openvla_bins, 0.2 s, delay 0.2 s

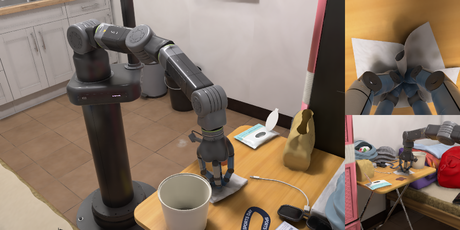R 134 193 928, 16 91 38, 98 -9 -19, 0, tips 0 -7 147, 10 2 148, 1 8 149, -7 -1 149. Camera 648, -6 -87 -49

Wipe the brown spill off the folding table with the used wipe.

127 116 149 134 125 132 0 128 128 128 128 128 128 128 128 128 128 128 128
